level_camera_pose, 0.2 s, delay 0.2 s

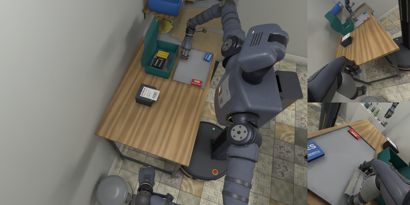R 245 1197 1045, -1 100 -2, -25 -2 -97, 81, tips 16 -1 125, 21 95 126, 4 94 125, -13 93 121, -27 88 110. L -28 1052 120, -1 100 0, -8 0 -100, 38, tips 15 -20 125, 21 -73 125, 4 -73 126, -13 -73 121, -28 -76 109. Base. Camera 1217, -1 89 46, 100 1 0
R561799511499600498475498403081t500500500i500500500m500500500r500500500l500500500 L493763280499600500492500400038t500500500i500500500m500500500r500500500l500500500 B500500500

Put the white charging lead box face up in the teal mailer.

R561799511499600498475498403066t500510501i500494500m500498500r500497500l499503498
